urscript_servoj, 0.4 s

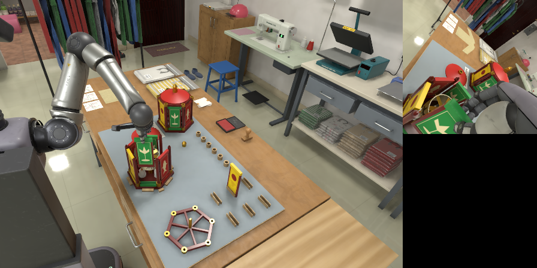R joints 145 16 -115 136 -111 88 34, 93 -408 288, -1 3 -100, 98 -20 -1, 7, tips 12 27 105, 19 48 105, 4 47 105, -8 36 47. Torso joints 832. Base. Camera -678 -357 931, 73 -27 -63, -31 -95 5
servoj([2.5222, 0.2803, -2.0072, 2.3728, -1.9373, 1.5341, 0.5943])
rq_move(231)
set_thumb([0.012, 0.027, 0.105])
set_index([0.019, 0.048, 0.105])
set_middle([0.004, 0.047, 0.105])
set_ring([-0.008, 0.036, 0.047])
set_torso([0.832])
set_base([0.000, 0.000, 0.0000])

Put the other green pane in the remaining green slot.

servoj([2.5687, 0.4933, -1.8218, 2.4278, -1.7332, 1.3498, 0.3654])
rq_move(255)
set_thumb([0.011, 0.040, 0.101])
set_index([0.019, 0.044, 0.104])
set_middle([0.004, 0.038, 0.101])
